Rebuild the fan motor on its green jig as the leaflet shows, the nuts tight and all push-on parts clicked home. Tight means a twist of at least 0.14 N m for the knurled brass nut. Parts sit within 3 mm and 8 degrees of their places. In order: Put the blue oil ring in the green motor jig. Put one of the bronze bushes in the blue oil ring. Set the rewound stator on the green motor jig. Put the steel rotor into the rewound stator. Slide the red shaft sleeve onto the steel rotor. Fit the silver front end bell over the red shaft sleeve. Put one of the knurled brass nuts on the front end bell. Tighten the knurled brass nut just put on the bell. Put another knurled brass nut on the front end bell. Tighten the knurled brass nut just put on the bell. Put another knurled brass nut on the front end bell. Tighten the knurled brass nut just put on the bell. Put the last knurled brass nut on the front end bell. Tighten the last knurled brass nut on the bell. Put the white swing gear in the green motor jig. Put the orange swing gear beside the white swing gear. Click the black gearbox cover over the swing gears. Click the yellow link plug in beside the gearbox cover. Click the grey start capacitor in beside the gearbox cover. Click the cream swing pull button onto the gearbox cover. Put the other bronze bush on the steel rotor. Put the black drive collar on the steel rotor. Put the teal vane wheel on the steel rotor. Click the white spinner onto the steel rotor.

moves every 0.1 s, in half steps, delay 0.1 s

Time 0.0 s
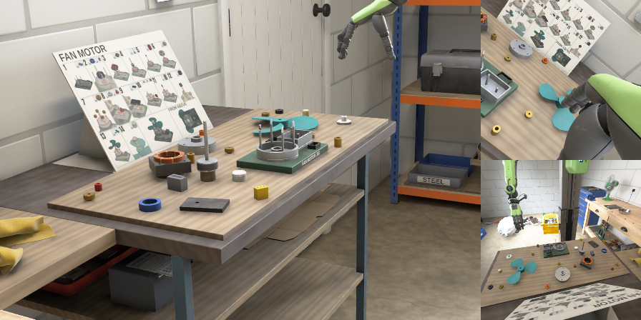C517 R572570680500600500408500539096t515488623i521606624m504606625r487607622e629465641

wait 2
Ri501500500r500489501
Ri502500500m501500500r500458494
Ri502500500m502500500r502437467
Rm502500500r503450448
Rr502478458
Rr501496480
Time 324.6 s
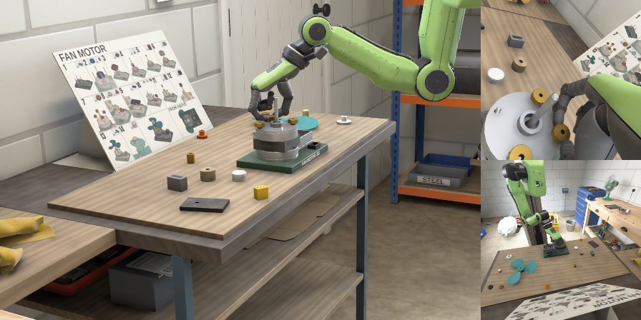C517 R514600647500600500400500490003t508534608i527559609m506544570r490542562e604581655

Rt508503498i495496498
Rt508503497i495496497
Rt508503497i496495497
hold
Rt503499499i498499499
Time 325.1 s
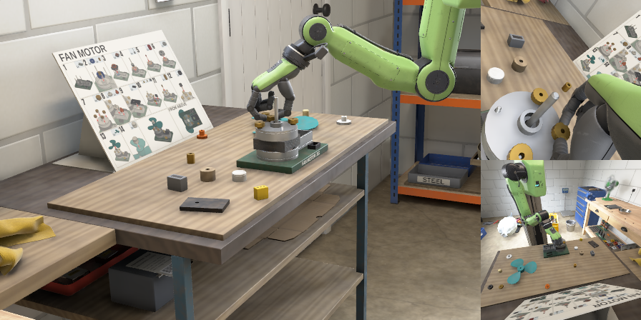C517 R514600647500600500400500490007t517531608i519562609m506544570r490542562e604581655

Rt502498500i499502500
Rt501497500i499504500
Rt499498500i501503500
Rt494499499i506501499
Rt489501500i510498500
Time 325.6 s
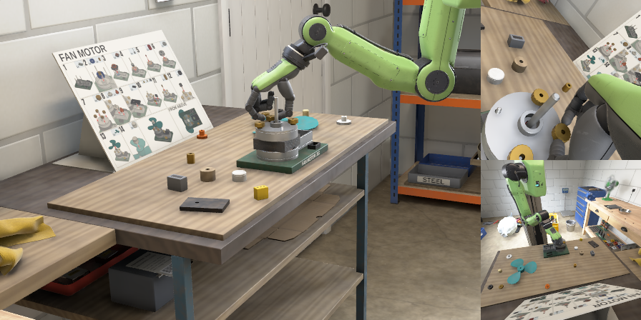C517 R514600646500600500400500490012t518528607i518566609m506544570r490542562e604581655

Rt487502500i511496500
Rt492504500i507495500
Rt498505499i501494499
Rt504507499i497493498
Rt505507499i496493498
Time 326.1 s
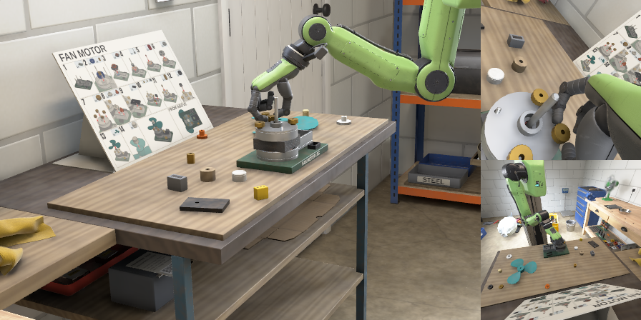C517 R514600647500600500400500490003t506533607i529559608m506544570r490542562e604581655

Rt505504499
Rt505503499i496496498
Rt505503499i495496498
Rt506503498i494497497
Rt507503498
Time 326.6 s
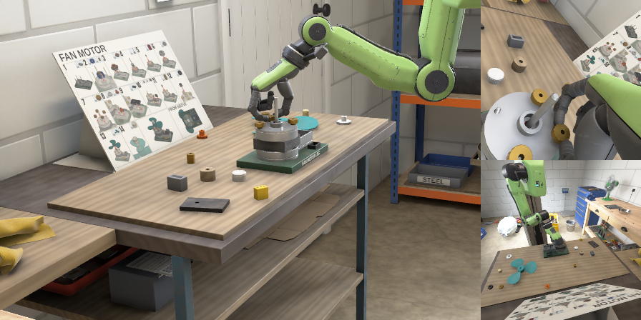C517 R514600647500600500400500490004t509533608i525560609m506544570r490542562e604581655

Rt508503498i495496498
Rt508503498i495495498
Rt507503498
Rt506504497
Rt503499499i499501499
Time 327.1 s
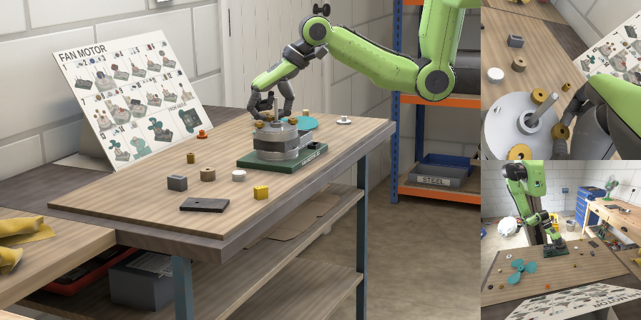C517 R514600647500600500400500490007t517531608i518562609m506544570r490542562e604581655

Rt503497499i500504499
Rt501497499
Rt497498500i504502500
Rt490500500i508499500
Rt487502500i511497500
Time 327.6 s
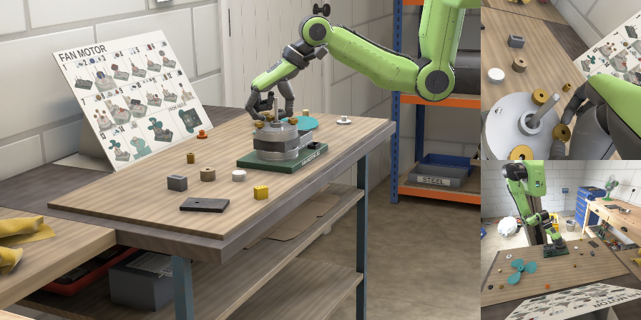C517 R514600646500600500400500490012t515527607i522566608m506544570r490542562e604581655

Rt489504500i508495500
Rt496505500i504495500
Rt502506500i499493499
Rt505507499i496493498
Rt505505499
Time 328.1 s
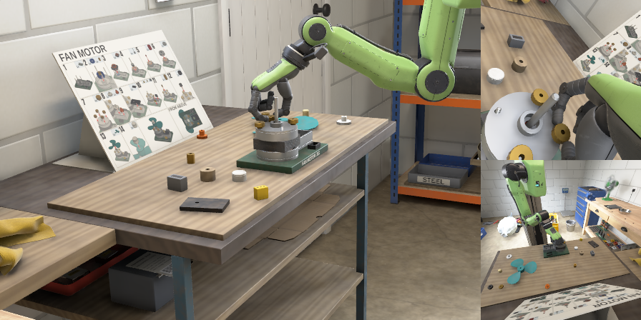C517 R514600647500600500400500490002t507534607i529558608m506544570r490542562e604581655

Ri496496498
Rt505503499i496496498
Rt506502498i495497497
Rt507502498i495497498
Rt508503498i495497498
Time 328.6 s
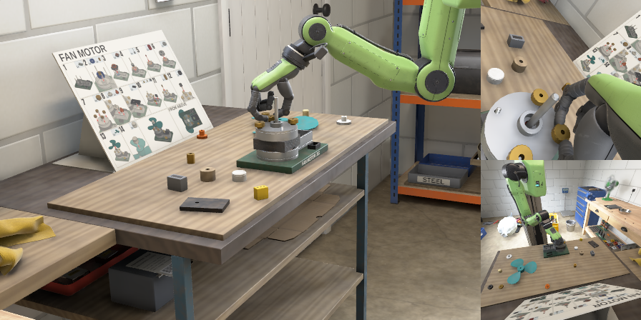C517 R514600647500600500400500490005t511533608i524561609m506544570r490542562e604581655

Rt507503498i495496498
Rt507503497i496495497
Rt506504497
Rt503499499i498500499
Rt502498499i499503499
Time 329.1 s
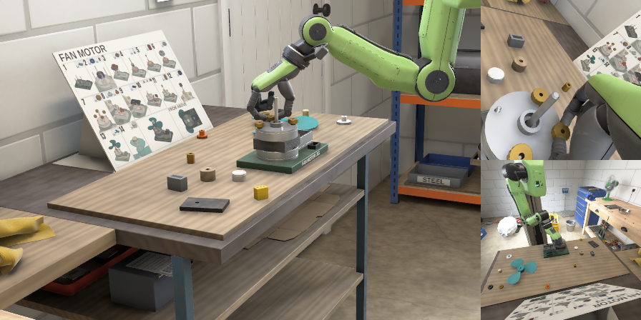C517 R514600647500600500400500490008t518530608i518562609m507544570r490542562e604581655

Rt501497500i499504500
Rt499498500i502503500
Rt493499500i507500500
Rt488502500i511497500
Rt487503500i510496500
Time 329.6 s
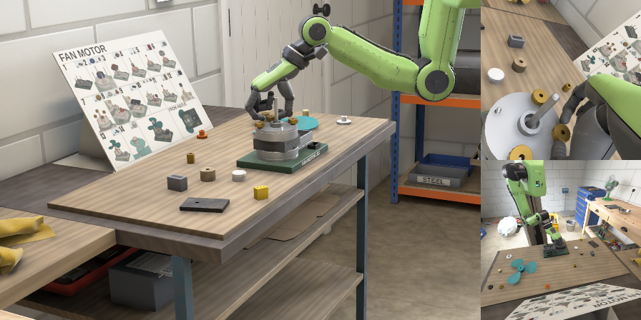C517 R514600647500600500400500490012t512528607i524565608m506544570r490542562e604581655

Rt493504500i505495500
Rt499505499i500494499
Rt504507498i497493498
Rt505507498i496493498
Rt505504499i496495498
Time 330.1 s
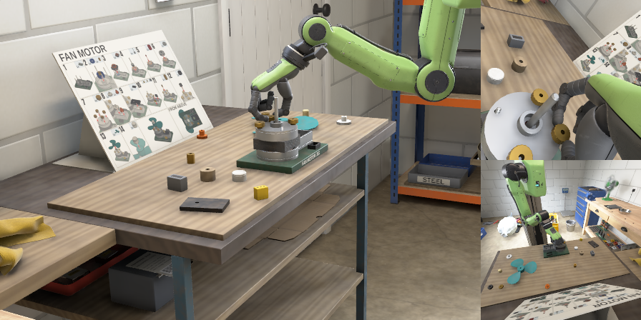C517 R514600647500600500400500490002t507534607i529558608m506544570r490542562e604581655

Rt505503499i496496498
Rt506503499i496496498
Rt507503498i495497497
Rt508503498i495497497
Rt508503498i494496497
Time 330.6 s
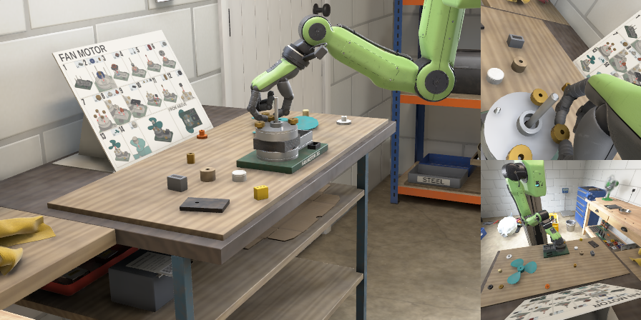C517 R514600647500600500400500490005t511533608i524561609m506544570r490542562e604581655

Rt508503498i495495498
hold
Rt505504498
Rt503498499i499501499
Rt503497499i500504499
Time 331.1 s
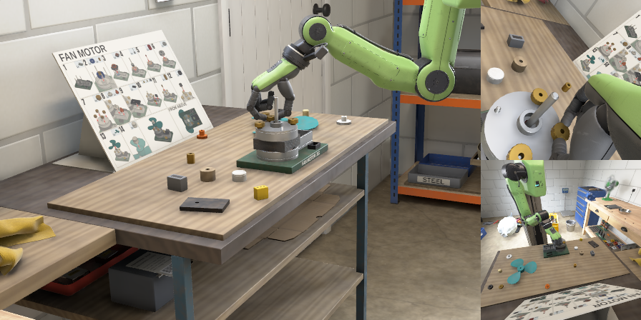C517 R514600647500600500400500490008t517530608i518562609m507544570r490542562e604581655

Rt501497499
Rt496499500i505502500
Rt490501500i510499500
Rt487503500i512496500
Rt490503500i507495500
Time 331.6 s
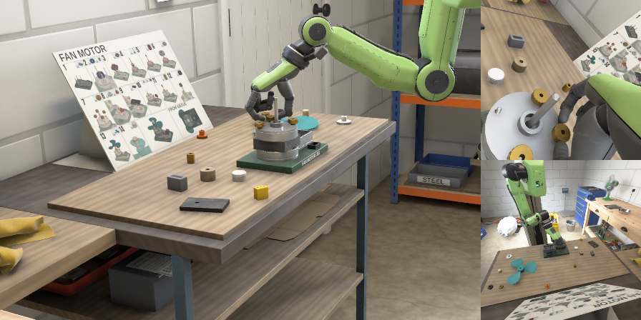C517 R514600647500600500400500490011t509529607i527565608m506544570r490542562e604581655

Rt497505500i502494500
Rt502506499i497493499
Rt505508499i496493498
R500502500t505505499i496495498
Rt505503499
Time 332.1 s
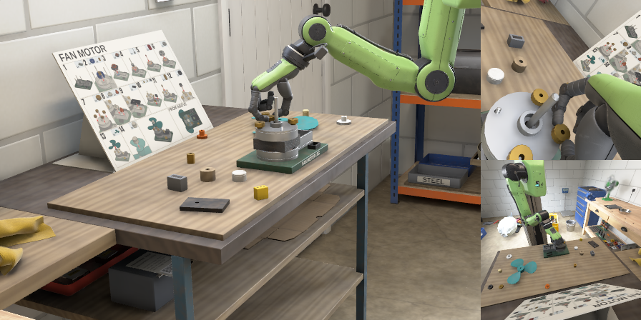C517 R514600647500600500400500490002t507534607i528558608m506544570r490542562e604581655

Rt505503499i496496498
Rt506502499i495497498
Rt507502498i494497497
Rt508503498i495497498
Rt508503498i495495498
